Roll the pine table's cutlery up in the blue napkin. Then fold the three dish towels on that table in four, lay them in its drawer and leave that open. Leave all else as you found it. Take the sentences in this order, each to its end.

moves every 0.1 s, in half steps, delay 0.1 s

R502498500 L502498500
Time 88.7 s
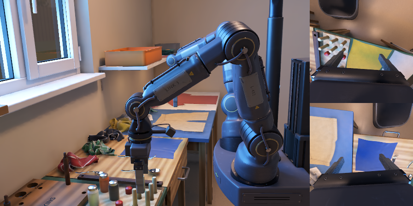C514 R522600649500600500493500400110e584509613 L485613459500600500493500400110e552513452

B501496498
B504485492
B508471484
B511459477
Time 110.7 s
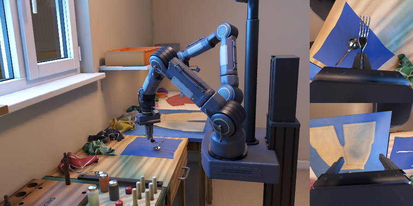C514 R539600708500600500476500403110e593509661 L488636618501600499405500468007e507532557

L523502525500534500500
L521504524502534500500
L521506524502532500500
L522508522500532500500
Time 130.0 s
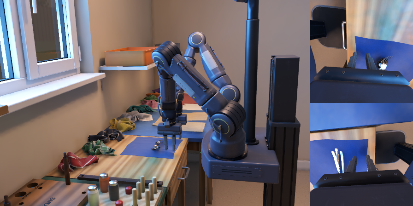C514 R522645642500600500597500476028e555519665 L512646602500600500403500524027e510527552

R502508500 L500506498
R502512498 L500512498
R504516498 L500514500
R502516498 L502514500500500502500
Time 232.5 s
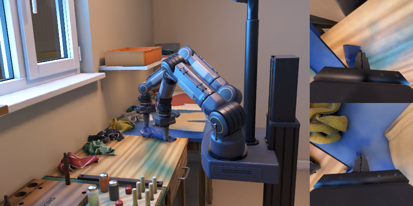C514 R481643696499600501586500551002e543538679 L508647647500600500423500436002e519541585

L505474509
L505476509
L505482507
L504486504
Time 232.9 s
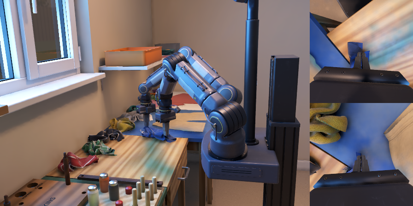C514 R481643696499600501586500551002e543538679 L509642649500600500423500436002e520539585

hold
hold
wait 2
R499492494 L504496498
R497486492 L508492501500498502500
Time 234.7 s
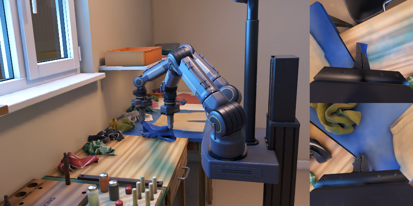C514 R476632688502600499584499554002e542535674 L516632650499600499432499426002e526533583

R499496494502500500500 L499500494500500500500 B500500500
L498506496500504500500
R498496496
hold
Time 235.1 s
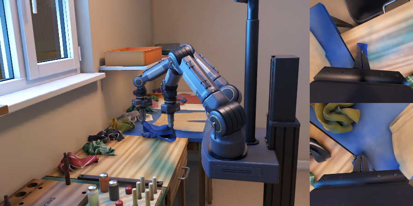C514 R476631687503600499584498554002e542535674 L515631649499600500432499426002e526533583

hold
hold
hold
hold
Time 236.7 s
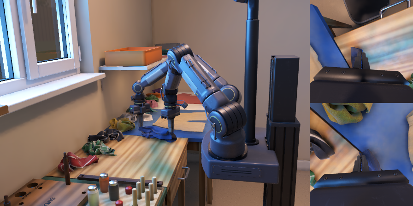C514 R471638676500600500583500556002e537537671 L515636641500600500437500422002e525530579

R486502466500498500500 L499500476500496500500
R486500466 L499502474500496500500
R486500466500498500500 L499500474500496500500
R486500466 L499500474500496500500
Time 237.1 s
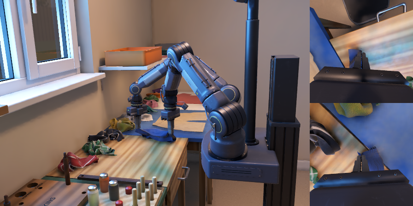C514 R468639669500600499582500557002e534538668 L515636636500600500440500420002e525528576

R486498466500498500500 L497500474
R488498464 L497500474500498500500
R490498465 L497498472
R492498465 L497498470
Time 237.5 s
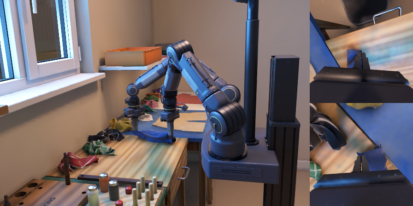C514 R465639662500600499581500558002e531538665 L514637630500600500441500419002e525526573

R492494463 L495496469
R492494463 L495496469
R492492465 L496494467
R494490467 L496494467
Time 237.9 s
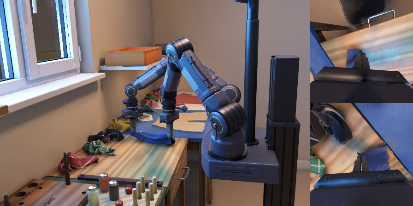C514 R463638655500600499581500558002e530538661 L513636624500600500441500419002e524523568

R494488465 L496492467
R494488465 L494492465
R494488465 L492490465
R494488467 L494490467
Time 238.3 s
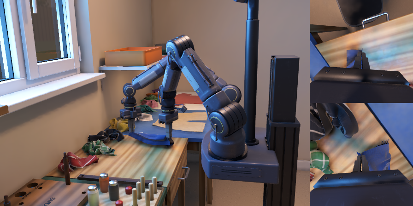C514 R461636647500600499581500558002e528538658 L511635617500600500441500419002e524521562

R495488473 L497492474
R496490481 L498494480
R499496490
L500498496
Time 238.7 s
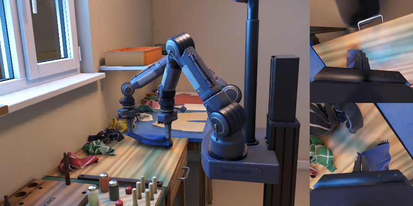C514 R460634643500600499581500558002e528537655 L510633612500600500441500419002e524519559

hold
hold
hold
R502492498 L500494498
R502488498 L500488498
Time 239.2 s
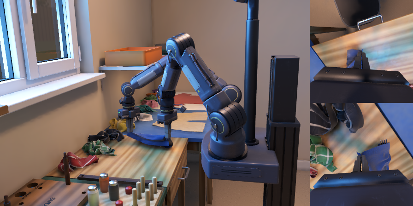C514 R460634643500600499581500558002e528537655 L510633612500600500441500419002e524519559

R501482494502498500500 L500482496
R501478494 L500480496
R501476494 L501478494
R503476494 L501478494
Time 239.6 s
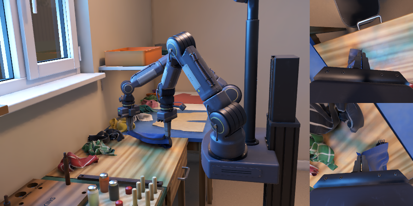C514 R460631643500600500581500559002e529535655 L510630612500600500441500419002e525517556

R503476492 L501478494
R501476492 L499478494
R501478492 L501480494
R501478492 L501478494
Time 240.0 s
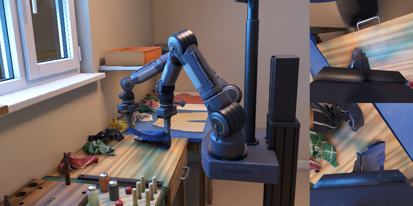C514 R460626641500600500581500559002e530534654 L509625611500600500441500419002e526516553

R501476492 L501478494
R501476492 L501480494
R501476492 L501478494
R501478492 L501478494
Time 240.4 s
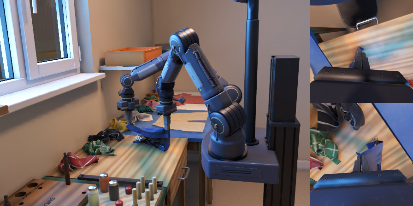C514 R460621640500600500581500559002e531532653 L509621610500600500441500419002e528514550

R503478492 L501480494
R501478494 L501480494
R501482494 L501484494
R501486494 L500488496
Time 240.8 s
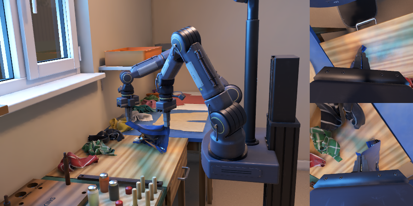C514 R460617639500600500581500559002e532531653 L509617609500600500441500419002e529513547

hold
hold
hold
hold
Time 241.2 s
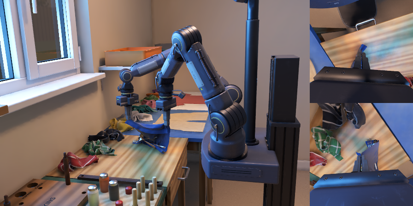C514 R460616638500600500581500559002e532530652 L509616608500600500441500419002e529513547

hold
R502494500 L500494496
R502488498 L500490496
R502482498 L500484496
R502480498 L500480498500498502500
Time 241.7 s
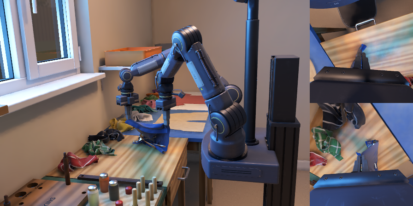C514 R460614638500600500581500559002e533530652 L509615608500600500441500419002e530512546

R502480498 L500478498
R502480498 L502480496
R502478500 L502478496
R502478500 L500478496
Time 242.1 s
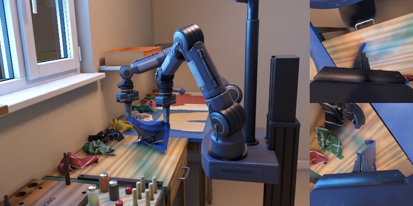C514 R460610638500600500581500559002e534529652 L509610608500600500441500419002e531511544

R502480498 L500480496
R502480498 L500480496
R504478498 L500480498
R504478498 L500478498
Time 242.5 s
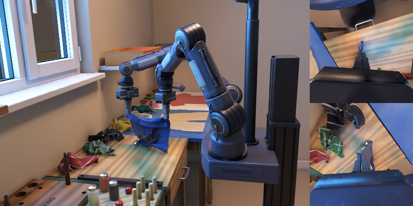C514 R460606638500600500581500559002e535528652 L508606607500600500441499419002e532510542

R502480498 L500478496
R502480498 L502480496
R502482498 L502484498
R502488498 L502488498
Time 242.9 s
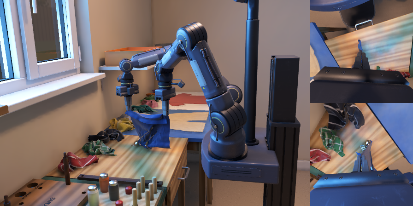C514 R460602638500600500581500559002e536527652 L508602607500600500441500419002e533509540

hold
hold
hold
hold
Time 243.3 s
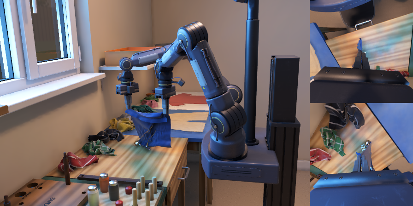C514 R460601638500600500581500559002e536527652 L508601607500600500441500419002e534509540

hold
hold
hold
hold
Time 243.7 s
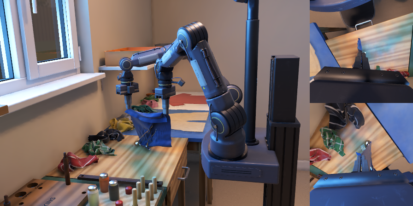C514 R460601638500600500581500559002e536527652 L508601607500600500441500419002e534509540

hold
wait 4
R502496498
R506496499 L506500499502500500500
R512496499500502502500 L512498499
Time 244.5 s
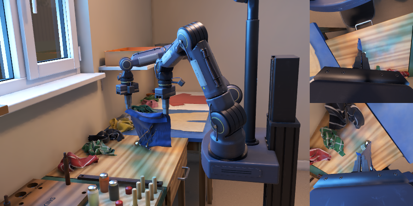C514 R461601638500600500581500559002e536526652 L508601607500600500441500419002e534509540

R520496498 L520496498
R526496499 L526496497
R528496499 L528496497
R528496497 L528494497
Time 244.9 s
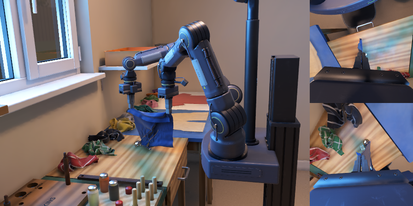C514 R466600638499600500582500558002e541523653 L513600606499600501441500419002e536508538

R526494497 L526496497
R526494497 L526496497
R528494499 L526496497
R528496499 L526496497
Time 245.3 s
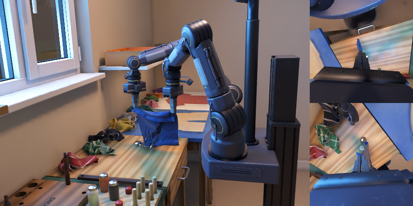C514 R471599637499600500581501558002e546520654 L519600606499600500441500419002e538508537

R522496498 L522496498
R514496498 L516496500
R508498499 L508498499500502498500
hold
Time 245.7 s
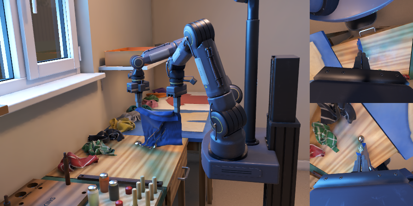C514 R474599637499600500581501558002e548519654 L522599606500600501441500419002e539507537

L502500498500500500500
hold
L502498498
hold
hold
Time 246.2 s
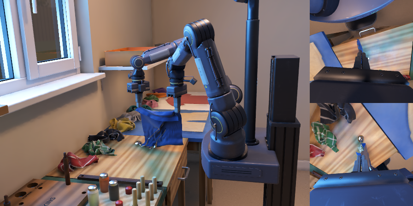C514 R474599637499600500581500558002e548519654 L522599606500600501441500419002e539507537

hold
L502500500
R506506501500500502500 L504506502
R510516503502502504500 L503516506
R513526507503504506500 L505526511
R517534512503504508500 L506532515
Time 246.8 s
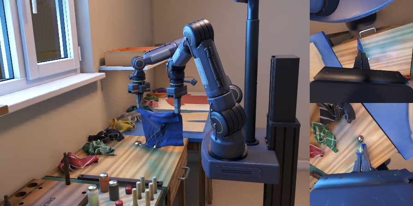C514 R476602638498600501582502557002e550518655 L522602607500600500441500419002e538508539

R517538514501504510500 L506534517
R517538514501504510500 L506532517
R518536516501504508500 L506534519
R516536518503504506500 L508534521
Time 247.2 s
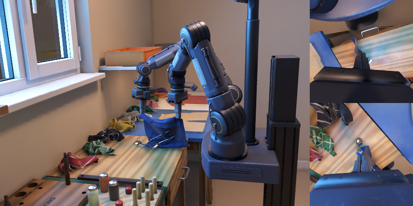C514 R479610641491600502583507555002e553517657 L523609611500600500441500419002e536510546

R514536520501504506500 L508532523
R514536522502506504500 L508532523
R512534523500506502500 L507532525
R510534523500504502500 L507532527
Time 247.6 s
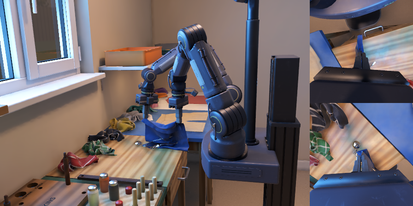C514 R482618646487599504585509552002e553517658 L525617616500600500441500419002e534512554

R509532527500504500500 L509530527
R509530529500506500500e492508503 L509528527
R509528531500506500500 L509526529
R511526529500504500495 L509526531500500500500
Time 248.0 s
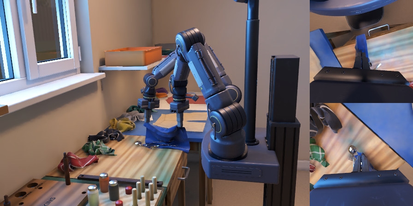C514 R484626653487599504587510548002e552519660 L527624623500600500441500419002e533516563

R511526531498504498500 L511526531
R510526533498506498500 L511526531
R508526533500506500500 L509524531
R510524533500506500500 L509524531
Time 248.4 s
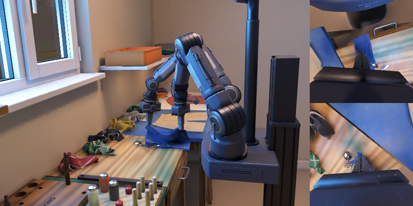C514 R485632660489599503589509545002e550521663 L528630630500600500441500419002e533521571

R510524533498506498500 L510524533
R510524533498506498500 L510524533
R510524533500506498500 L511524531
R508522533500508498500 L509526531
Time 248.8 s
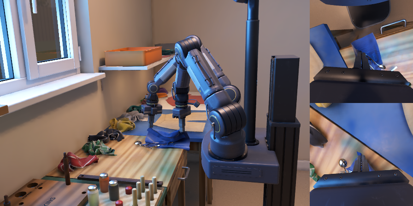C514 R487638667490599502591508541002e549524667 L530635637500600500441500419002e533526579

R508522533498508496500 L508526533
R508522535499508494500 L508526533
R508522535499508494500 L508526533e499532532
R508520535499510494500 L508524533e497532530
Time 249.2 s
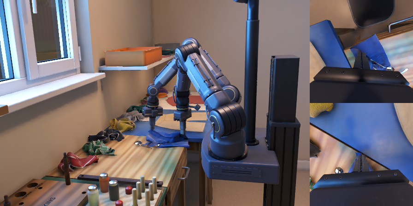C514 R489643675494600502593505535002e547528671 L532641645500600500441500419002e534532587

R508520533499510494500 L508524533
R508518533499508494500 L508524533
R507514527499506494500 L505518525
R504508519498506496500 L504512517
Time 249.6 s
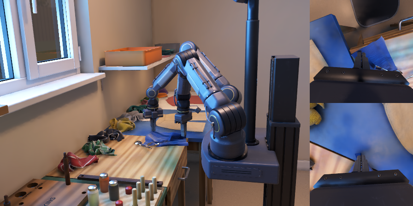C514 R491648683499600500596501529002e545533675 L533647653500600500441500419002e534538593

R501502508500504498500 L503506508
R502500502
hold
hold
